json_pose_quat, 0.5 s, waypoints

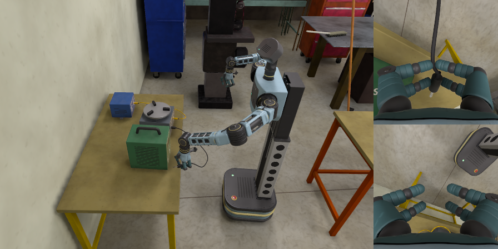R 261 -448 158, 6 4 -100, -55 84 0, 34, tips 19 -25 109, 19 25 110, -19 25 109, -19 -26 110. L 543 378 56, 7 6 -100, -59 81 0, 2, tips 19 6 109, 19 -11 107, -19 -15 108, -19 15 108. Base. Camera 430 1455 1268, 7 -78 -63, -100 -9 1
{"right": {"position": [0.261, -0.448, 0.158], "rotation": [0.034, -0.286, 0.958, 0.010], "gripper": 0.034, "thumb": [0.019, -0.025, 0.109], "index": [0.019, 0.025, 0.110], "middle": [-0.019, 0.025, 0.109], "ring": [-0.019, -0.026, 0.110]}, "left": {"position": [0.543, 0.378, 0.056], "rotation": [0.042, -0.311, 0.949, 0.016], "gripper": 0.002, "thumb": [0.019, 0.006, 0.109], "index": [0.019, -0.011, 0.107], "middle": [-0.019, -0.015, 0.108], "ring": [-0.019, 0.015, 0.108]}, "base": [0.000, 0.000, 0.000]}

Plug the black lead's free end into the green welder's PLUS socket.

{"right": {"position": [0.262, -0.448, 0.158], "rotation": [0.033, -0.286, 0.958, 0.010], "middle": [-0.019, 0.026, 0.109]}, "left": {"position": [0.549, 0.261, 0.044], "rotation": [0.045, -0.127, 0.991, 0.006], "gripper": 0.000, "thumb": [0.019, -0.005, 0.099], "index": [0.019, 0.005, 0.095], "middle": [-0.019, 0.002, 0.094], "ring": [-0.019, -0.002, 0.094]}}
